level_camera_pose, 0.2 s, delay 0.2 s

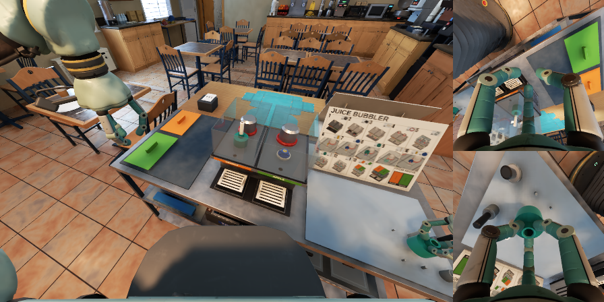R 626 522 116, 0 100 1, -98 0 20, 19, tips 0 -17 147, 15 9 146, -15 10 146. L -254 251 303, 0 100 0, -93 0 37, 30, tips 0 23 147, 20 -11 147, -20 -12 147. Base. Camera 616, 0 72 70, 100 0 0
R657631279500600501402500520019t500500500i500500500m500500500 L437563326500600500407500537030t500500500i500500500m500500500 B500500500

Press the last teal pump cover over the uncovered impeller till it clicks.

R647611285500600500403500522004t500510495i488493493m512491493 L436563326500600501407500537030
